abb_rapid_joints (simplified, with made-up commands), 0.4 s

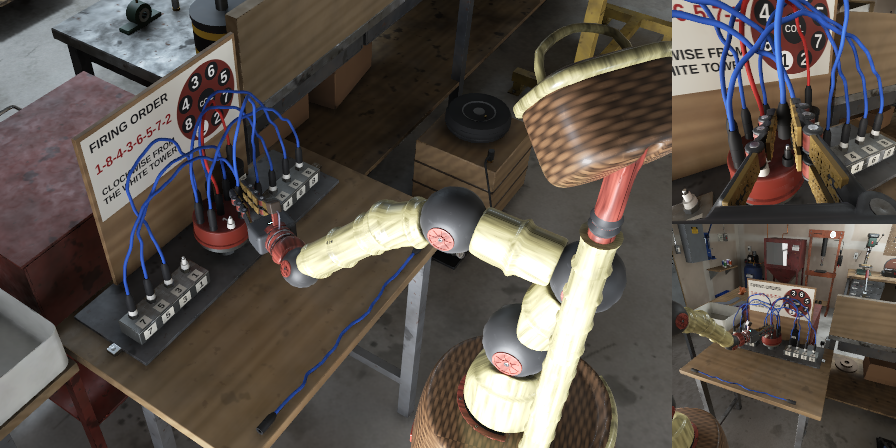R joints 11 -20 96 62 -142 51 -24, 691 -266 206, 77 -64 -6, -64 -77 0, 16. Torso joints 172. Base. Camera 52 937 1440, 23 -67 -70, -95 -32 0
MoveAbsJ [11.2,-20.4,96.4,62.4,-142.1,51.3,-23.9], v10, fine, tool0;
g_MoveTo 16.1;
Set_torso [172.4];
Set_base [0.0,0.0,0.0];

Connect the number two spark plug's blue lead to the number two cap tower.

MoveAbsJ [12.1,-19.0,96.3,62.1,-142.9,49.3,-23.1], v50, fine, tool0;
g_MoveTo 0.4;
Set_base [0.1,0.0,0.0];
